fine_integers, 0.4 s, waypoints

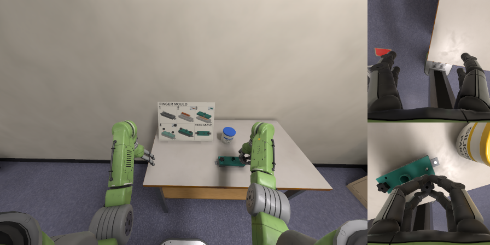R 525 -363 87, 0 0 -100, -36 -93 0, 0, tips 19 -5 145, 18 7 146, -18 6 146, -18 -6 147. L 467 251 138, 0 0 -100, 16 -99 0, 126, tips 18 74 147, 18 -74 147, -18 -74 147, -18 74 147. Base. Camera 117 1 753, 74 1 -67, 2 -100 0
52468,-36280,8715,-30890,5690,74,0,1897,-517,14529,1842,695,14552,-1842,556,14580,-1842,-600,14684,46696,25078,13843,-31290,-2494,29,12610,1842,7400,14657,1842,-7408,14653,-1842,-7408,14653,-1842,7408,14654,0,0,0

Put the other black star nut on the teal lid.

52489,-36322,7928,-31166,3904,-17,0,1796,31,14280,1942,-201,14153,-1742,-509,14174,-1742,747,14006,46705,25078,13836,-31295,-2494,33,12610,1842,7400,14657,1842,-7408,14653,-1842,-7408,14653,-1842,7408,14653,2,-5,1
